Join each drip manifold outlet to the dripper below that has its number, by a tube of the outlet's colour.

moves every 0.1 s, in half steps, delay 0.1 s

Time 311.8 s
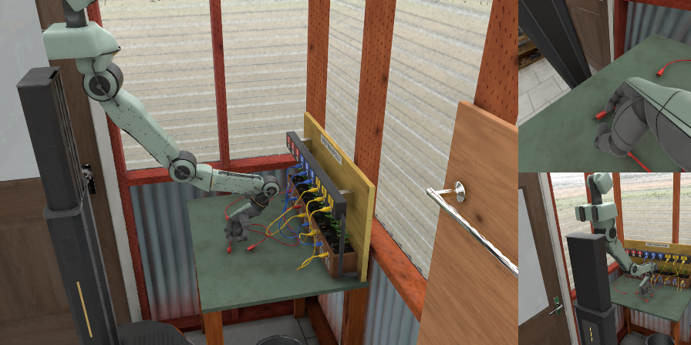C527 R468770631482581444426526562014t522533628i523580630m508552589r487548580e425688640

R498508500533468514500
R496506500525478511500
R494504500517484511500
R494504500510492508500
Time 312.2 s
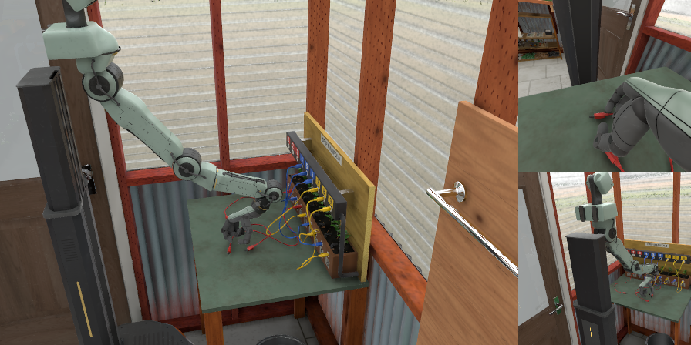C527 R467772632483590460412505548014t522533628i523580630m508552589r487548580e428686639

R494504500504498504500
hold
hold
R500500500500500500500
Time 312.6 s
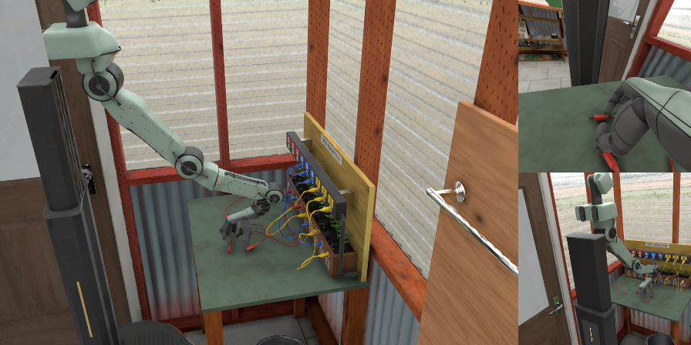C527 R466772632481591463411500546014t522533628i523580630m508552589r487548580e429685639

R500500500
hold
hold
R490506500
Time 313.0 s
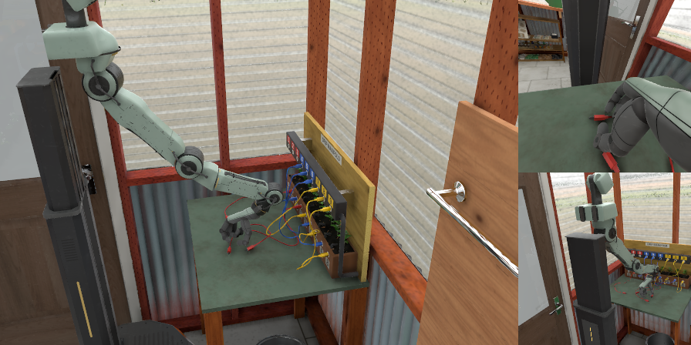C527 R466772632481591463411500546014t522533628i523580630m508552589r487548580e429685639

R480514499500498500500
R476520499
R480524499500498500500
R488526499500498500500
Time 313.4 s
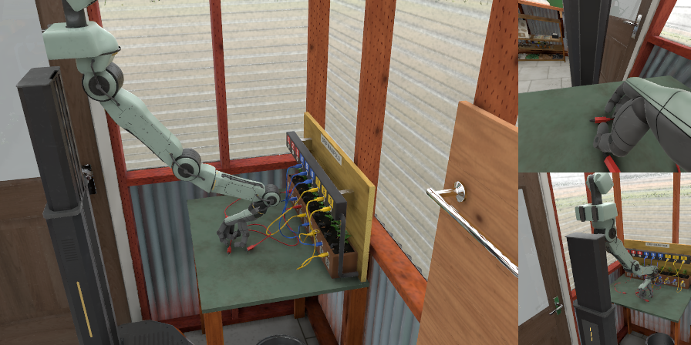C527 R462776632481591462411500545014t522533628i523580630m508552589r487548580e426688639

R496524500500498500500
R500516500
R500510502
R498506502
